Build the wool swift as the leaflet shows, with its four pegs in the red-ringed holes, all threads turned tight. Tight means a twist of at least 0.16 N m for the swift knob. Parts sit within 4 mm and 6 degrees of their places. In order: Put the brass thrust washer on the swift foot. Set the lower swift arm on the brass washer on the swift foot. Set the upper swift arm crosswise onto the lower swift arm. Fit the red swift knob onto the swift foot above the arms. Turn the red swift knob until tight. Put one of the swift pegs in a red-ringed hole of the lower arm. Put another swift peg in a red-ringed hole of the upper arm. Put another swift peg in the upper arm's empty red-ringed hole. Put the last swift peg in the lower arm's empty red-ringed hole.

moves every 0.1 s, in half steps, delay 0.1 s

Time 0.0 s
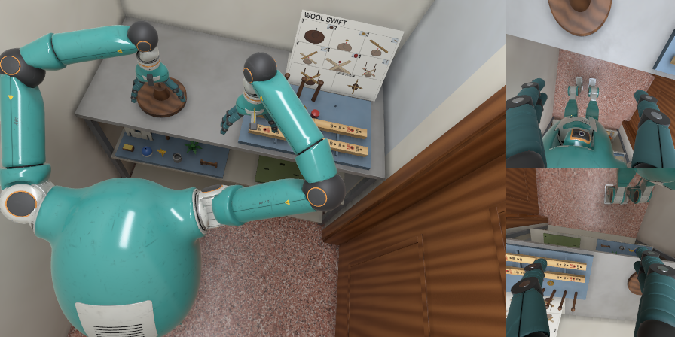C564 R520686371500600501400500497126t500425646i512574647m488574647e558654312 L449704405500600499600500503126t500575645i512426647m488426647e379658384

hold
B500498498
B499492492
B498484485
B497477479
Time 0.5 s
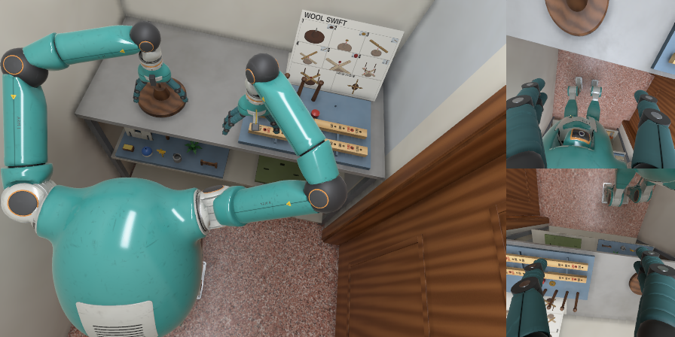C564 R523685370500600501400500498126t500425646i512574647m488574647e559654311 L452704404500600499600500502126t500575645i512426647m488426647e381658384

B496472474
B496469470
B496469469
B496470471
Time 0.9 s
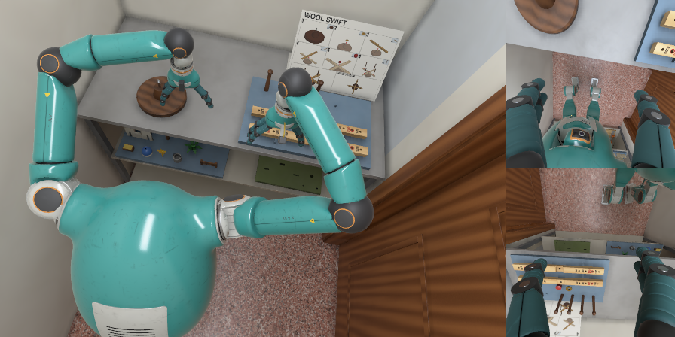C564 R542686361500600501400500507126t500425646i512574647m488574647e572654300 L474704401500600499600500493126t500575645i512426647m488426647e399658387

B496473475
B497479480
B498486487
B499494494
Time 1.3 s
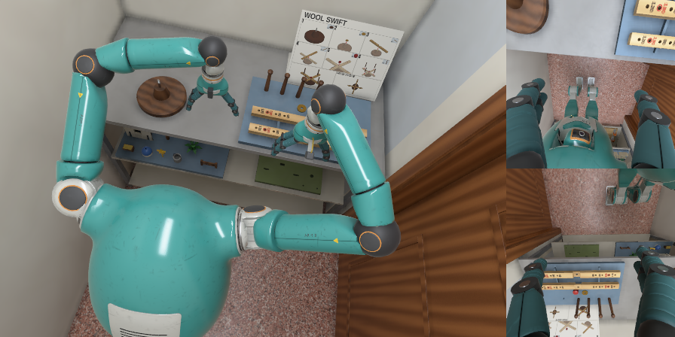C564 R558686352500600501401500514126t500425646i512574647m488574647e584654289 L493704397499600499599501486126t500575645i512426647m488426647e419658389

B500496496
B501492491
B501484484
B501476477
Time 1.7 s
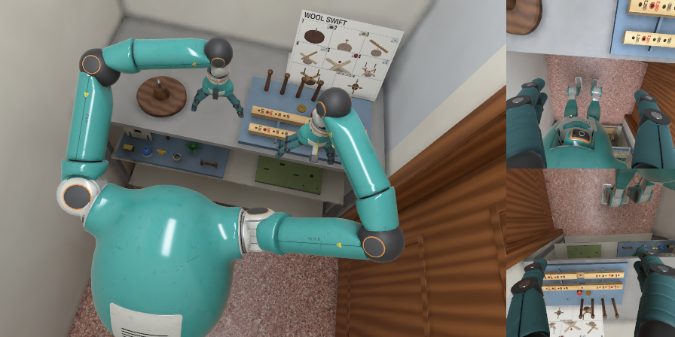C564 R561685350500600501401500516126t500425646i512574647m488574647e587654285 L498704397500600499599500484126t500575645i512426647m488426647e424658389

B501470473
B501468471
B501468470
B501470471
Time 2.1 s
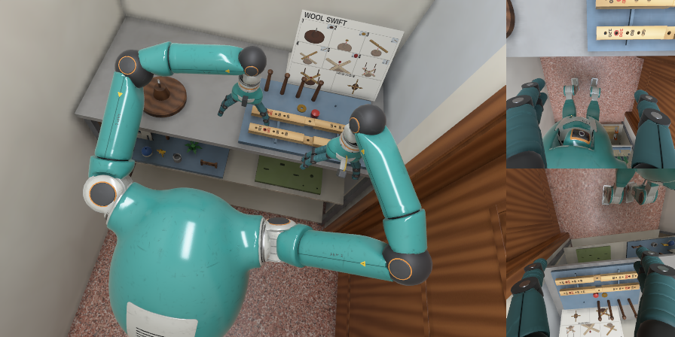C564 R579686340500600501403500524126t500425646i512574647m488574647e598654275 L520704392500600499597500476126t500575645i512426647m488426647e443658391

B501474475
B501480481
B500487487
hold
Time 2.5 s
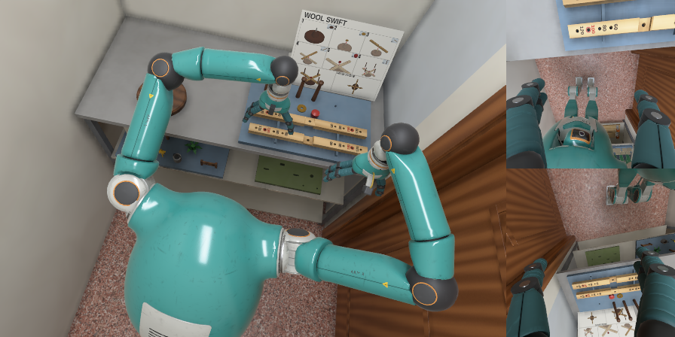C564 R593686331500600501405500531126t500425646i512574647m488574647e608654263 L538704386499600499595500469126t500575645i512426647m488426647e463658391

hold
hold
hold
hold
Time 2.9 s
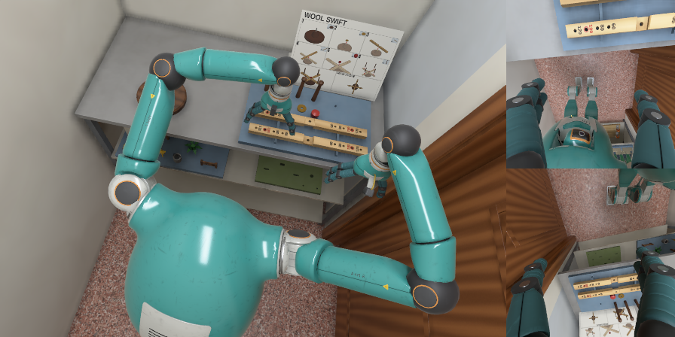C564 R593686330500600501405500531126t500425646i512574647m488574647e608654262 L538704386500600499595500469126t500575645i512426647m488426647e465658391

hold
hold
hold
hold
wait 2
